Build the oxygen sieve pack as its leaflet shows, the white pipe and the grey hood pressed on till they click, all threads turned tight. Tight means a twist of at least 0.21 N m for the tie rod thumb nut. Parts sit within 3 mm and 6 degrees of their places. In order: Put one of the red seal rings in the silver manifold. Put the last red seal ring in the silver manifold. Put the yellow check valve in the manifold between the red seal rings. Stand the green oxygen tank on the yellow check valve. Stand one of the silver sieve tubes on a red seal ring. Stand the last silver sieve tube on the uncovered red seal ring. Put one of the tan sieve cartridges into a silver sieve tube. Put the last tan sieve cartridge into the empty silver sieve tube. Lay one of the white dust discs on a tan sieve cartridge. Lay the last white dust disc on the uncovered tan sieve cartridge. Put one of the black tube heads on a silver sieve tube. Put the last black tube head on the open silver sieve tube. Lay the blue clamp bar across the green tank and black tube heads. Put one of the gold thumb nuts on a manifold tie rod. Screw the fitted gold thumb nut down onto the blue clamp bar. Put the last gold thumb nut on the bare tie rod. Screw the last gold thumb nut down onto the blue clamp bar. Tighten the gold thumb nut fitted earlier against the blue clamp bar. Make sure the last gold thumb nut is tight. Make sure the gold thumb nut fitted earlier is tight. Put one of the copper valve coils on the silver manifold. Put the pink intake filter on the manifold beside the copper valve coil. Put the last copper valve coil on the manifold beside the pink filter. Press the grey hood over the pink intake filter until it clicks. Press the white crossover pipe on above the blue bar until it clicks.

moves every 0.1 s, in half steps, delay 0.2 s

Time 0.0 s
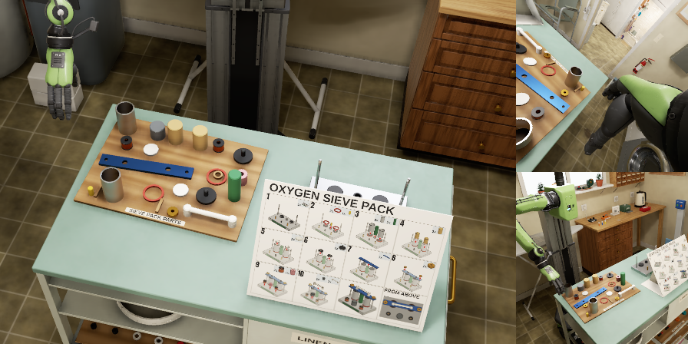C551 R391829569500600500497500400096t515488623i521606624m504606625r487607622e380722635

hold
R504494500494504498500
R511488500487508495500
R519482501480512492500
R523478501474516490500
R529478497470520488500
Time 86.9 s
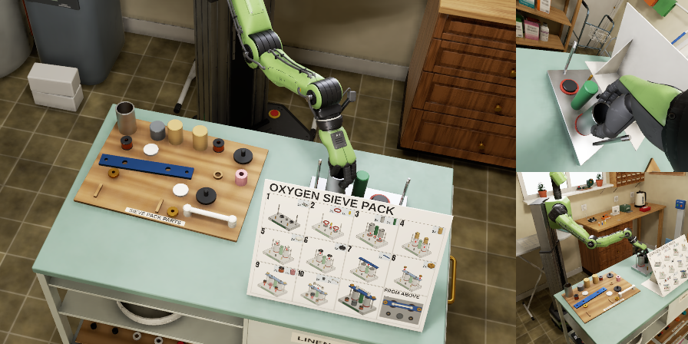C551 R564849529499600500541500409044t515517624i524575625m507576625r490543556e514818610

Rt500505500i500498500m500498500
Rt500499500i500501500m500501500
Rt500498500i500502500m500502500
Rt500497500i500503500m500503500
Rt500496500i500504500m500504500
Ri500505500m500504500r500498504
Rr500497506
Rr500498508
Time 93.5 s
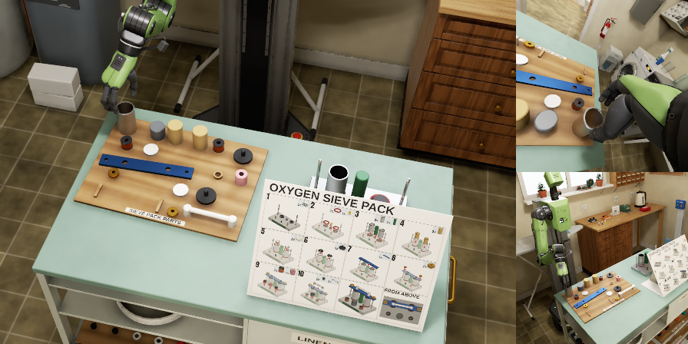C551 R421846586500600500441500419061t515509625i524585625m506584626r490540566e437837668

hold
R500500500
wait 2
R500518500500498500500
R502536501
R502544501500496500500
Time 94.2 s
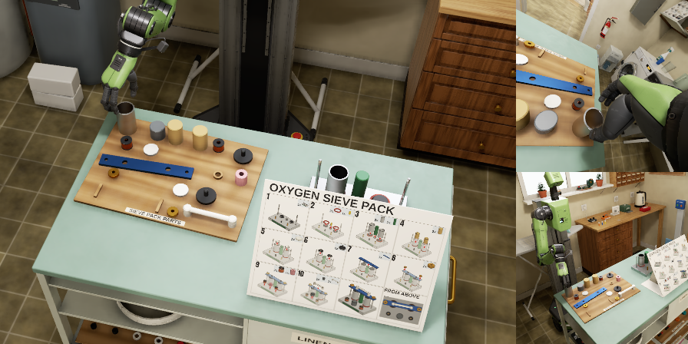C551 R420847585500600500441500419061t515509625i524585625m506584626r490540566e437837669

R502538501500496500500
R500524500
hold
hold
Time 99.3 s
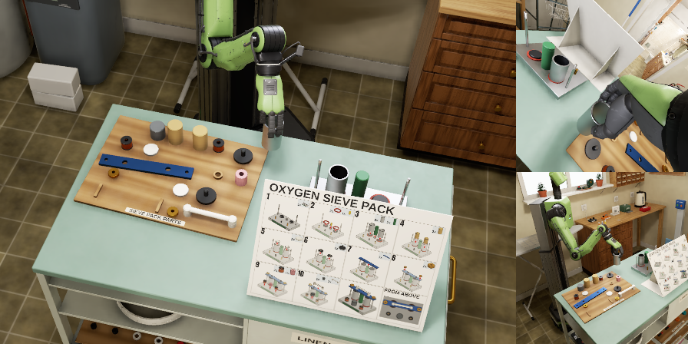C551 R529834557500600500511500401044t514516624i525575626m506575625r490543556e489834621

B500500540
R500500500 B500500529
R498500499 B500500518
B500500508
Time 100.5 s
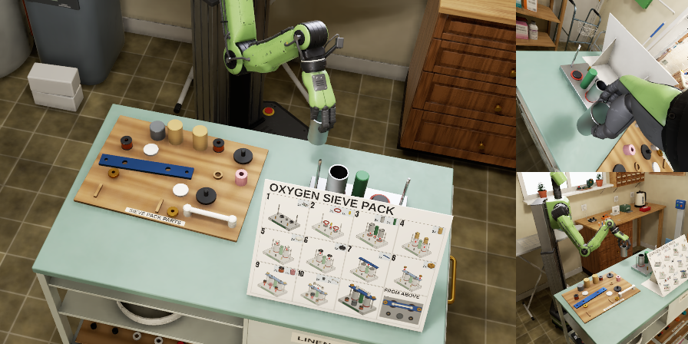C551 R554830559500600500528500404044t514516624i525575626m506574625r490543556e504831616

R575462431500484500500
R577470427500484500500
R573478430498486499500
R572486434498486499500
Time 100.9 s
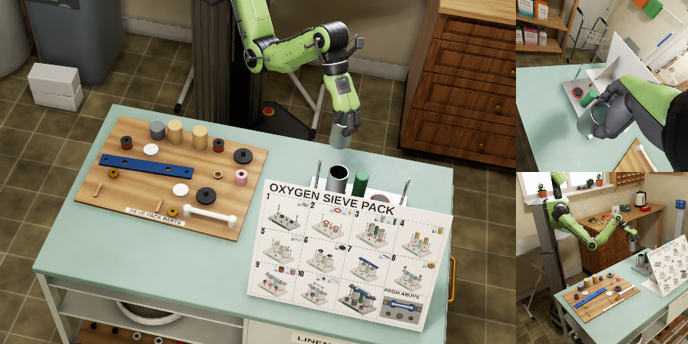C551 R569822546500600501537501407044t515516624i524575625m505574625r490543556e519819608

R567494441498488499500
R562500443498490499500
R555508449498490499500
R549516453498492499500
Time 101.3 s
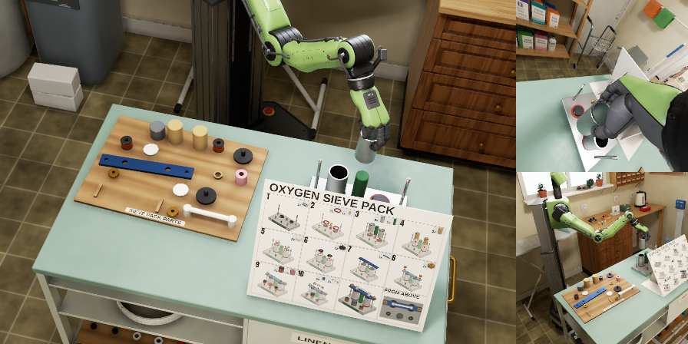C551 R583820533499600501545501411044t515516624i524575625m505574625r490543556e529806602

R542528459499494497500
R538540465497494497500
R524566477
R512588487498498499500
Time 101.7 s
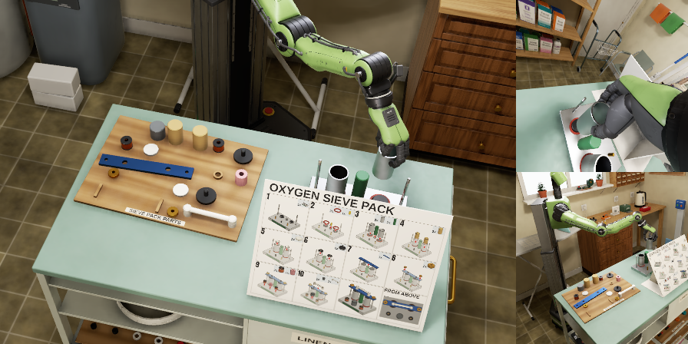C551 R592826524500600501550501413044t515516624i524575625m505574625r490543556e535796599

R502590494
R501572498
R500540500
hold
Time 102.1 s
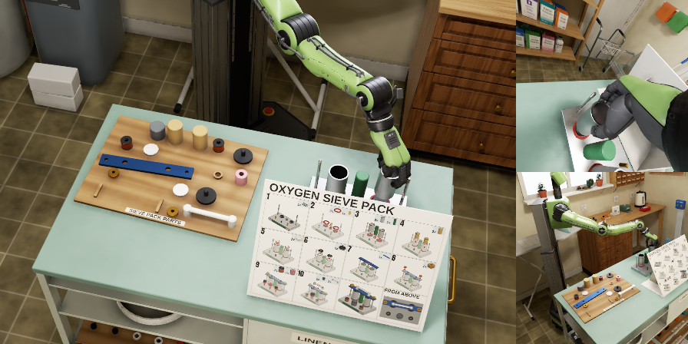C551 R594843522500600500551500414044t515516624i524575625m505574625r490543556e535796600

hold
hold
R496504499500502500500
R493508495501504498500
R491510494501506496500
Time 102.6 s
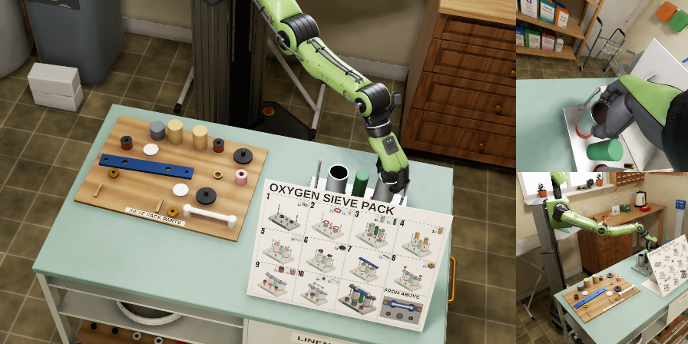C551 R594844522500600500551500414044t515516624i524575625m505574625r490543556e535797600

R493510495501506496500
R496514499
R498514499
R500510500
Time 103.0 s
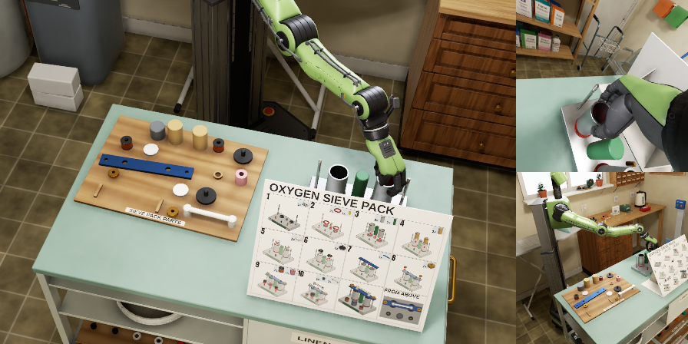C551 R593847521502600501547500412044t515516624i524575625m505574625r490543556e534797600

hold
Rm501492498
hold
hold
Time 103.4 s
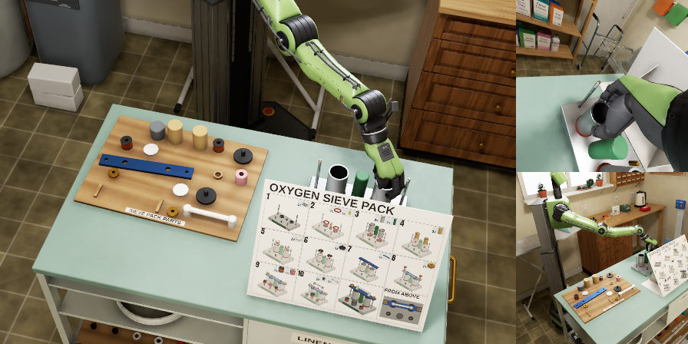C551 R593849521502600501547500412044t515516624i524575625m505574625r490543556e535797600

hold
Rt501509499i499495499m500496499
Rt501500500i499500500m499500500
Rt500499500i500501500m500501500
Rt500498500i500503500m500503500
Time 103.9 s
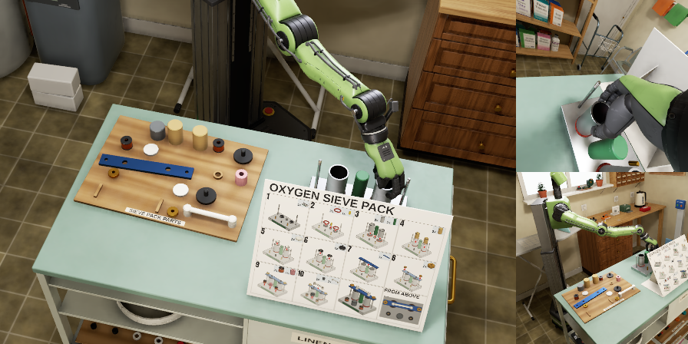C551 R593849521502600501547500412045t515515624i524576625m506575625r490543556e535797600

Rt500497500i500504500m500504500
Rt500495500i500505500m500506500r500499502
Rt500498500r500499505
Rr500499505
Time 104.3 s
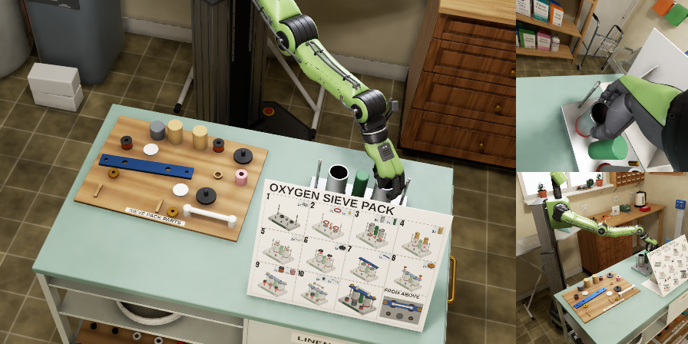C551 R593849521502600501547500412052t515512624i524579625m506579625r490543556e535797600

Rr500499505
Rr500499505
R500488500r500498504
R500466500r500499503
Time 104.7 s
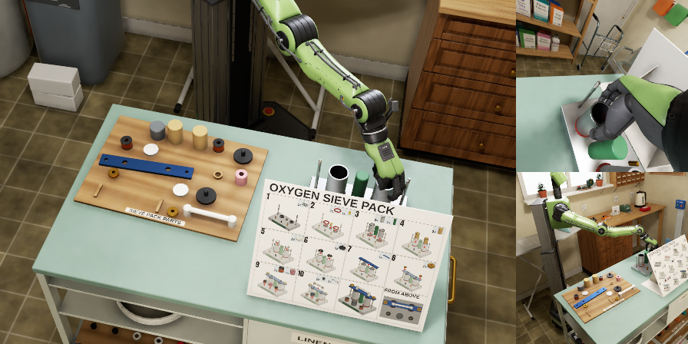C551 R593849521502600501547500412057t515511624i524582625m506582625r490542562e535797600

R500440500500502500500
R499420502
R499408502
R500404500
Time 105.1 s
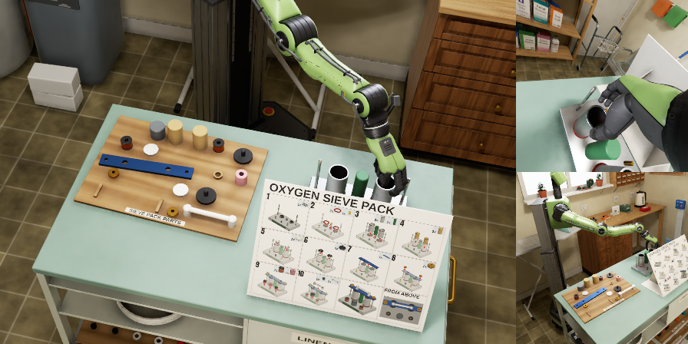C551 R593840521502600501547499412057t515511624i524582625m506582625r490540566e534796599

R500404500
R500402500500498500500
R500404500
R500404500500498500500
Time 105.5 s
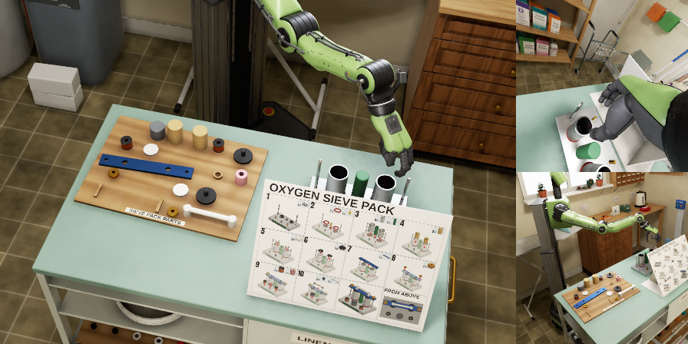C551 R592820521502600501547499412057t515511624i524582625m506582625r490540566e536790597

R500412500
R500426500500498500500
R500450500
hold
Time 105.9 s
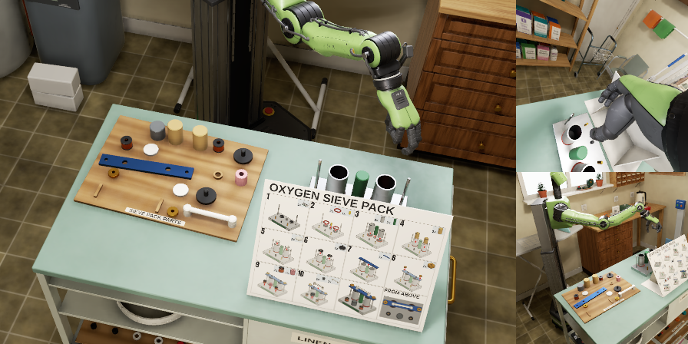C551 R592801521503600500548499412057t515511624i524582625m506582625r490540566e538779595

R500496500
hold
hold
R500500500 B500500498
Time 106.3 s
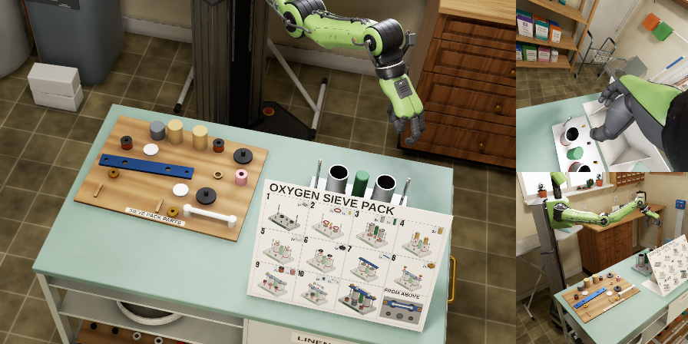C551 R592796521503600501548499413057t515511624i524582625m506582625r490540566e538777595

B500500489
B500500475
R496500499 B500500461
R494500498 B500500450
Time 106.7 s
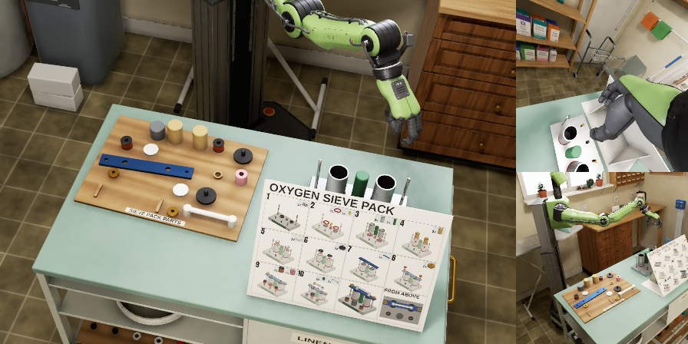C551 R587796518502600500546499411057t515511624i524582625m506582625r490540566e534777594

R496500500 B500500440
R497500501 B500500432
B500500427
B500500423
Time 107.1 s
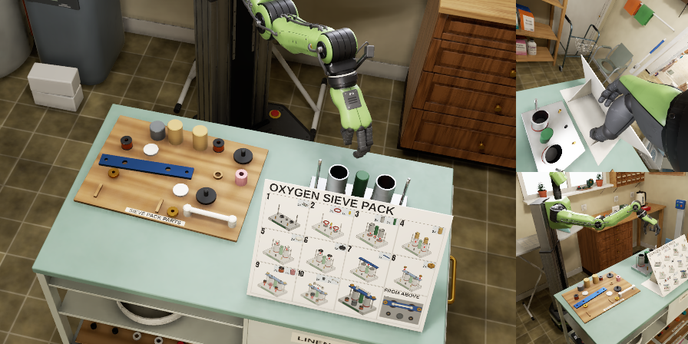C551 R553796508502600500530499405057t515511624i524582625m506582625r490540566e515778591

B500500422
B500500423
B500500426
B500500432
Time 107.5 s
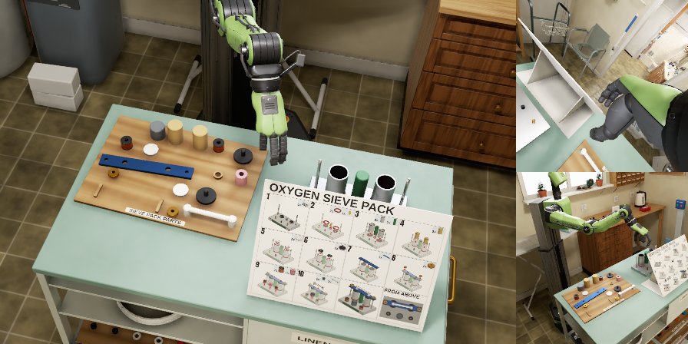C551 R508796503502600499508499400057t515511624i524582625m506582625r490540566e489778593

B500500441
B500500451
B500500463
R503500499 B500500475
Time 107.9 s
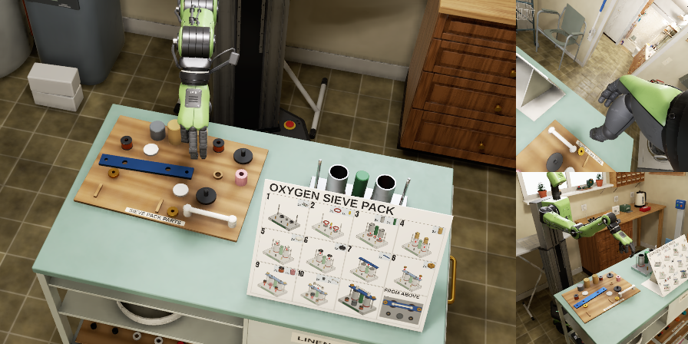C551 R471796507502600499490499401057t515511624i524582625m506582625r490540566e469778599

R504500500 B500500488
R504500500
hold
hold
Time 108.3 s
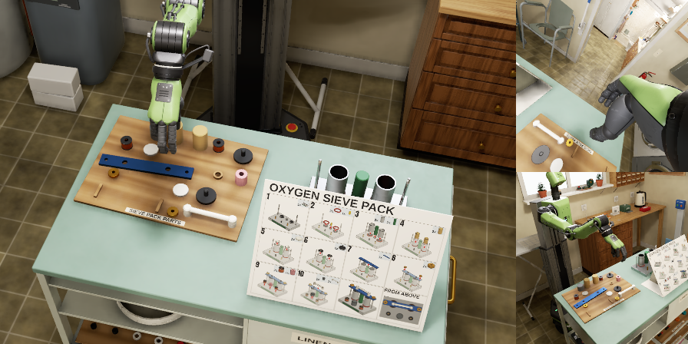C551 R463796509502600499485499401057t515511624i524582625m506582625r490540566e464777601

hold
hold
R501502513500502500500t500502500i500499500m500499500
R500508528500504500500t500507500i500497500m500497500r500500499
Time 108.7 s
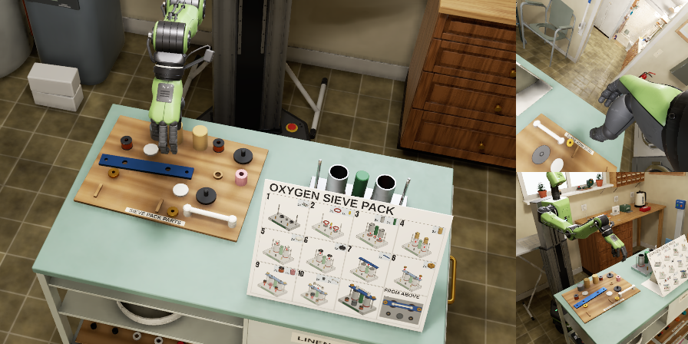C551 R463796509502600499485499401057t515511624i524582625m506582625r490540566e464777601

R497522546500506500500t500503500r500499500
R494534558500508500500t500505500i500497500m500497500r500500499
R493550566502508501500t500499500i500499500m501500500r500500501
R491560572502508501500
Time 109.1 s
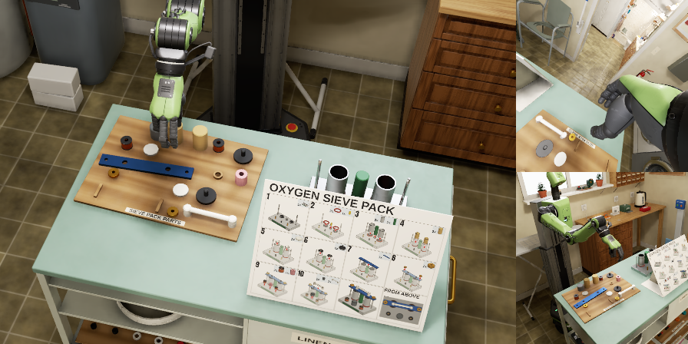C551 R462800518502600498481498402049t515515624i524579625m506579625r490540566e463791605

R493570577502510501500i500501500m500501500
R492576579502510501500
R491580581502508501500
R491582581504508501500
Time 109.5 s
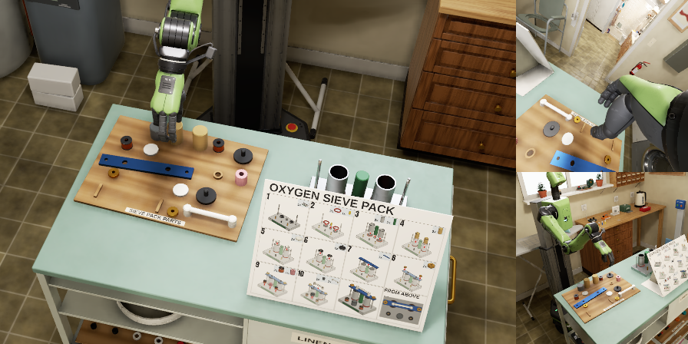C551 R460814533502600498475498403050t515514624i524579625m506580625r490540566e460811616

R492582579504508501500
R492580579502506501500
R492580579502506501500
R491578581502506501500
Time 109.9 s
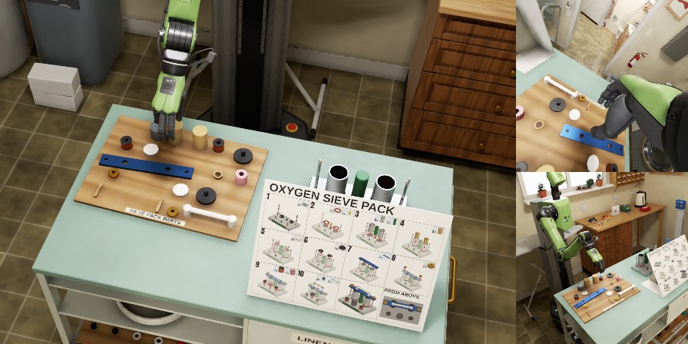C551 R458831550501600499470499405051t515514624i524580625m506580625r490540567e455827632

R493574583502506501500
R493568583
R494550575502504501500
R495532561502504501500
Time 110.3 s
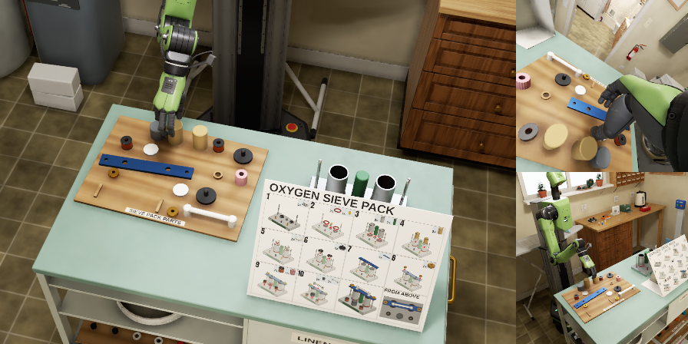C551 R456847568500600499466499406051t515514624i524580625m506580625r490540567e450838652

R497514535
R499504513500502500500
hold
hold
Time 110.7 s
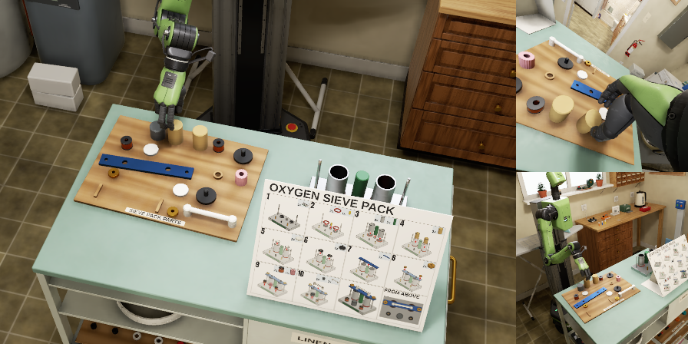C551 R455851576500600499464499407051t515514624i524580625m506580625r490540567e447840661

R501516498502498501500
R503530499500496500500
R502538501500496500500
R500536500
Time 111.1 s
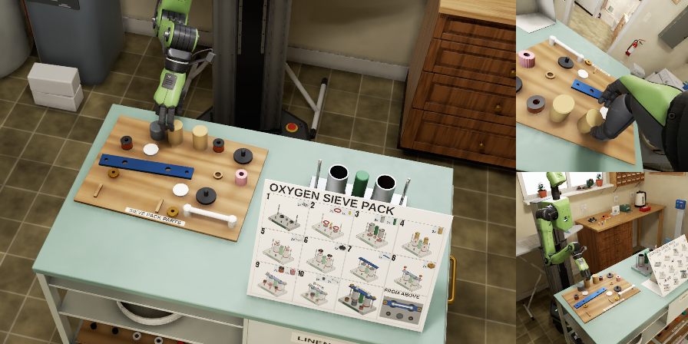C551 R456854576500600500465500406051t515514624i524580625m506580625r490540567e447841662

R500522500500498500500
hold
hold
hold
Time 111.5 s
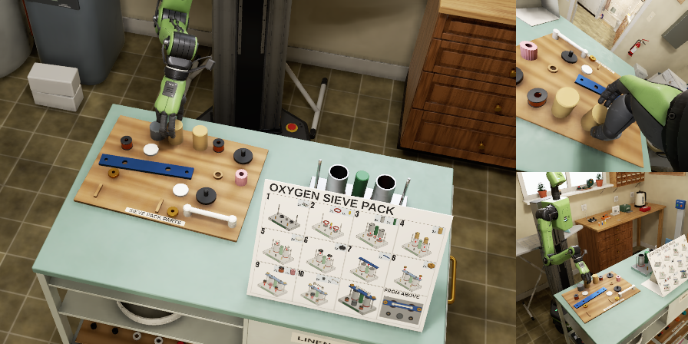C551 R456859576500600500467500406051t515514624i524580625m506580625r490540567e448842665

Rt500505500i500495500m500495500
hold
Rt500505500i500495500m500495500
Rt500504500i500495500m500495500
Rt500504500i500495500m500495500
Rt500499500i500495500m500495500
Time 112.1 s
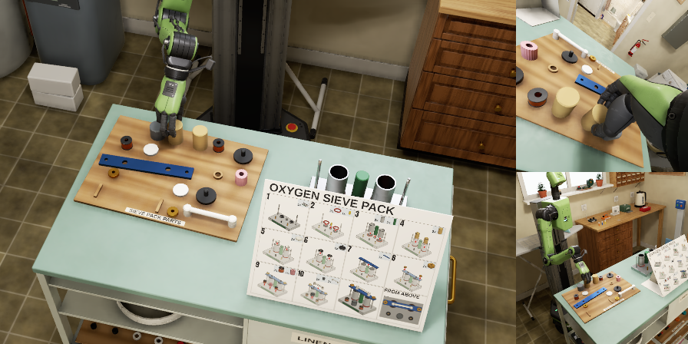C551 R456859576500600500467500406040t515519625i524574625m506574625r490540567e448842665

Rt500504499i500499499m500499499r500500499
Rt501510498i499497499m500497498r500500497
Rt501517497i499496499m500496498
Rt501515497i499494499m500494498r500500497
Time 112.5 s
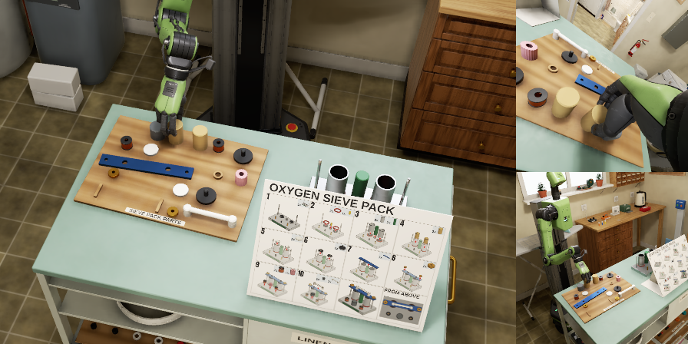C551 R456859576500600500467500406038t515519624i524571625m506572625r490540566e448842665

Ri499492499m500493498r500500497
Rm500492498r500500497
Rr500500497
Rr500501497
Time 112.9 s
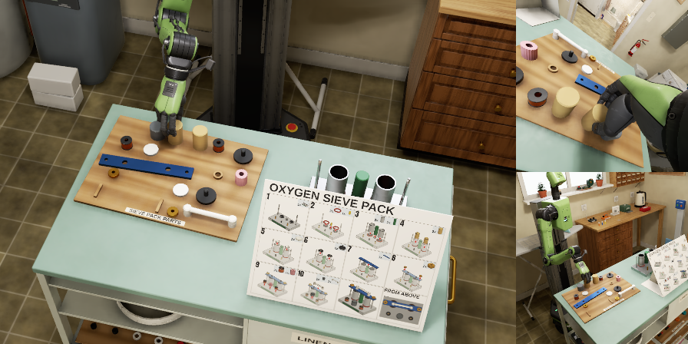C551 R455859576500600500467500406035t515522624i524572625m506572625r490540562e448842665

hold
R500488500t501514497m500493498r500501497
R500468500500504500500
R501444498500506500500
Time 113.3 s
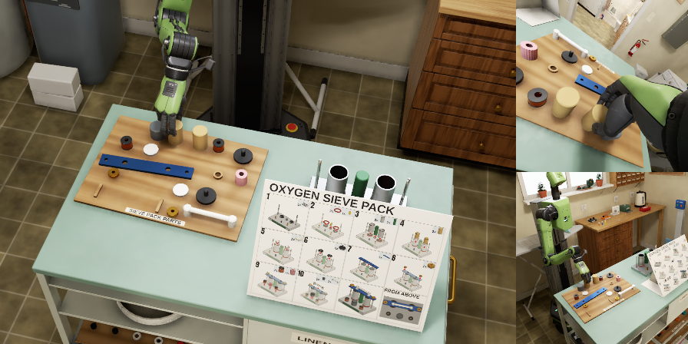C551 R456859576500600500467500406035t515521624i524571625m506572625r490541558e447842664

R500424500500506500500r500501499
R500418500500506500500
R500428500500506500500
R500450500
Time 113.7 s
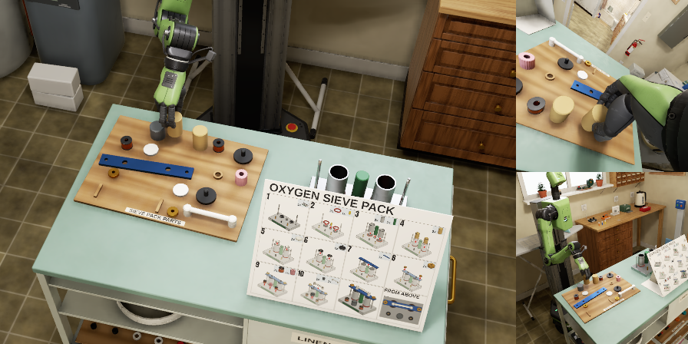C551 R455846576500600500463500407035t515521624i524571626m506572625r490542556e447839656

R500476500
hold
hold
hold
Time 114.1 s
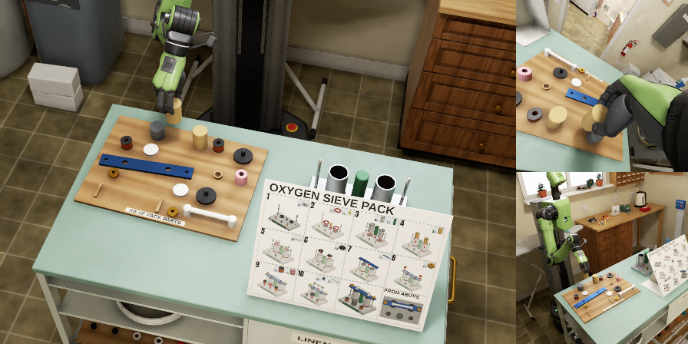C551 R455838576500600500461500408035t515521624i524571626m506572625r490543556e447837652

B500500506
B500500518
B500500533
R503500499 B500500545
B500500555
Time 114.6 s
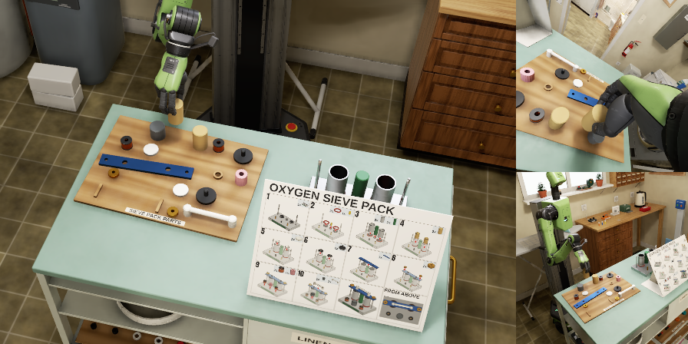C551 R460838574500600500464500407035t515521624i524571626m506572625r490543556e450837649

R503498499 B500500564
B500500572
B500500576
R502500501 B500500578
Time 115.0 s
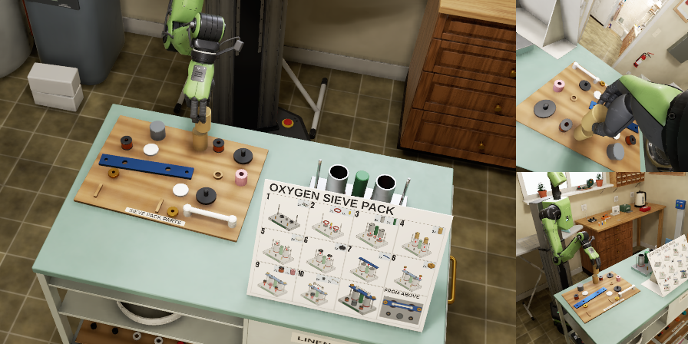C551 R483838568500600500480500402035t515521624i524571626m506572625r490543556e462837639

B500500577
B500500575
B500500570
B500500563
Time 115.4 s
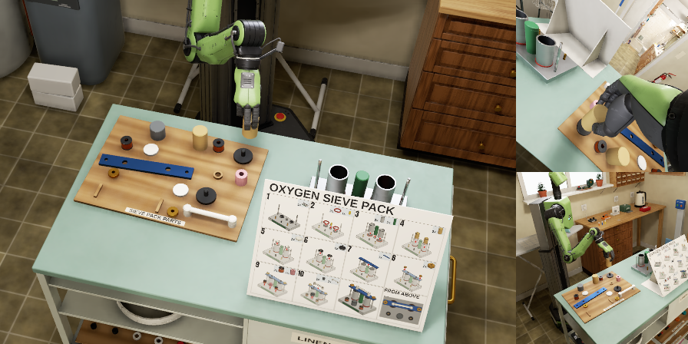C551 R515838565500600500503500400035t515521624i524571626m506572625r490543556e478837630

B500500552
B500500542
B500500529
R497498501 B500500516
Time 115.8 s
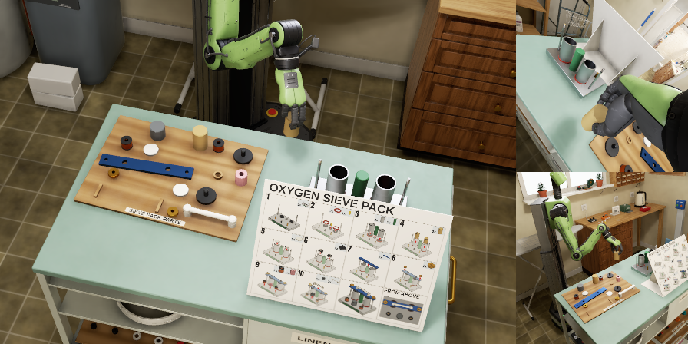C551 R539838568500600500520500402035t515521624i524571626m506572625r490543556e490837626

R497498501500502500500
R498500499
R500500500
hold
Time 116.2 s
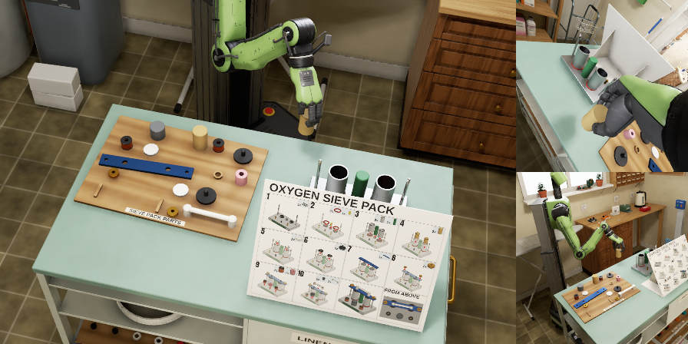C551 R545838569500600500524500403035t515521624i524571626m506572625r490543556e493837625

hold
R511482489500498500500
R523464475500496500500
R544456455500494500500
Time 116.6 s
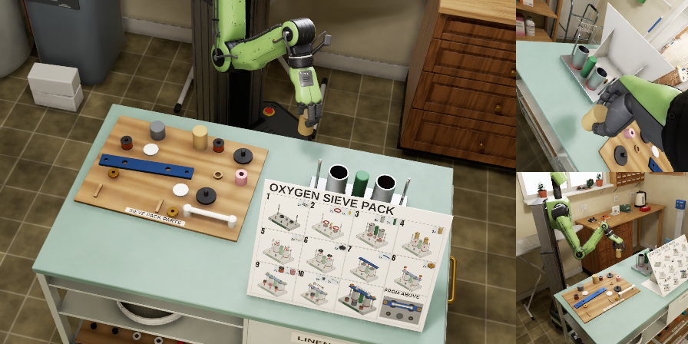C551 R545837569500600500524500403035t515521624i524571626m506572625r490543556e494837624

R561460440500490500500
R569468431500486500500
R571474429500486500500
R571478429498486499500
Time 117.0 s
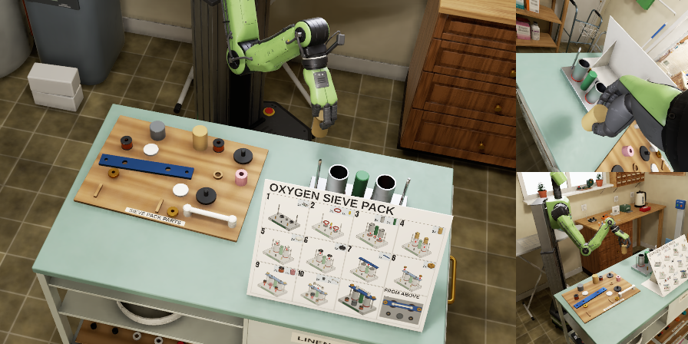C551 R557829557500600500530501405035t515521624i524571626m506572625r490543556e507829615

R571482429498486499500
R569486431498488499500
R565490435498490499500
R559494440498490499500
